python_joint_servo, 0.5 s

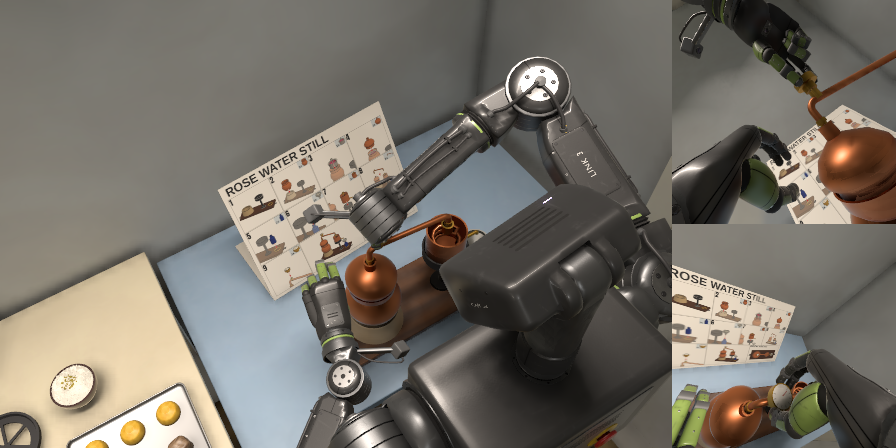R joints 114 7 -106 109 82 -98 135, 422 -10 328, 1 -1 -100, 80 -60 1, 31, tips 15 23 124, 24 68 125, 6 70 125, -10 42 56, -22 41 51. L joints -1 37 -43 129 125 39 -105, 439 97 230, 80 -20 -57, -54 18 -82, 32, tips 15 -24 125, 23 -70 125, 6 -70 125, -10 -40 66, -21 -39 59. Torso joints 467. Base. Camera -157 312 1274, 54 -23 -81, -49 -87 -9
right.servo_j([1.988, 0.127, -1.844, 1.900, 1.437, -1.710, 2.352])
right.gripper.move(0.031)
right.move_thumb(0.015, 0.023, 0.124)
right.move_index(0.024, 0.068, 0.125)
right.move_middle(0.006, 0.070, 0.125)
right.move_ring(-0.010, 0.042, 0.056)
right.move_little(-0.022, 0.041, 0.051)
left.servo_j([-0.013, 0.638, -0.743, 2.244, 2.178, 0.686, -1.841])
left.gripper.move(0.032)
left.move_thumb(0.015, -0.024, 0.125)
left.move_index(0.023, -0.070, 0.125)
left.move_middle(0.006, -0.070, 0.125)
left.move_ring(-0.010, -0.040, 0.066)
left.move_little(-0.021, -0.039, 0.059)
torso.move(0.467)
base.move(0.000, 0.000, 0.000)

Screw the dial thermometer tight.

right.servo_j([1.985, 0.116, -1.841, 1.896, 1.440, -1.712, 2.355])
right.gripper.move(0.016)
right.move_thumb(0.015, 0.031, 0.123)
right.move_index(0.023, 0.064, 0.125)
right.move_middle(0.006, 0.067, 0.124)
right.move_ring(-0.010, 0.043, 0.056)
right.move_little(-0.021, 0.041, 0.051)
left.servo_j([-0.014, 0.638, -0.742, 2.245, 2.178, 0.685, -1.839])
left.move_thumb(0.015, -0.023, 0.124)
left.move_ring(-0.010, -0.040, 0.065)
